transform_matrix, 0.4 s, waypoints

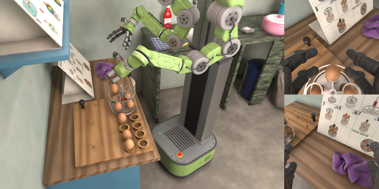R 359 -347 231, 81 21 -55, 25 -97 0, 126, tips 18 -74 147, 18 74 147, -18 74 147, -18 -74 147. L 549 -47 215, 32 -65 -69, -89 -45 0, 48, tips 18 32 146, 18 -32 146, -18 -32 146, -18 32 146. Base. Camera 930 852 884, -41 -65 -63, -84 54 -1
right matrix: 0.529 0.246 0.812 0.359 0.135 -0.969 0.205 -0.347 0.838 0.001 -0.546 0.231; gripper: 0.126; thumb: 0.018 -0.074 0.147; index: 0.018 0.074 0.147; middle: -0.018 0.074 0.147; ring: -0.018 -0.074 0.147
left matrix: 0.307 -0.895 0.325 0.549 -0.617 -0.447 -0.647 -0.047 0.724 -0.002 -0.690 0.215; gripper: 0.048; thumb: 0.018 0.032 0.146; index: 0.018 -0.032 0.146; middle: -0.018 -0.032 0.146; ring: -0.018 0.032 0.146
base: 0.000 0.000 0.000

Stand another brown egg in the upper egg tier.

right matrix: 0.528 0.246 0.813 0.359 0.136 -0.969 0.205 -0.347 0.838 0.002 -0.545 0.231
left matrix: 0.145 -0.979 0.141 0.564 -0.657 -0.202 -0.726 0.021 0.740 0.012 -0.673 0.215; gripper: 0.049
